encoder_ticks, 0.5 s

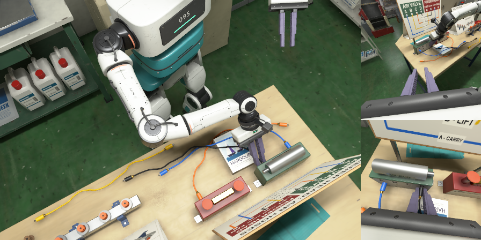R joints 79 20 -90 89 -134 84 88, 600 -96 52, 53 -15 -84, -27 -96 0, 13. L joints 95 108 -97 136 -68 37 -29, 400 267 200, 59 -59 -55, -71 -70 -1, 24. Torso joints 387. Base. Camera 689 -481 1136, -34 25 -91, 70 71 -7
2945,2279,1020,3062,527,3000,3048,13,3131,3272,949,3591,1269,2469,1715,24,387,0,0,2048

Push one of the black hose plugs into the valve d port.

2942,2278,1022,3063,523,3002,3048,0,3131,3271,948,3590,1269,2468,1715,24,387,1,0,2048
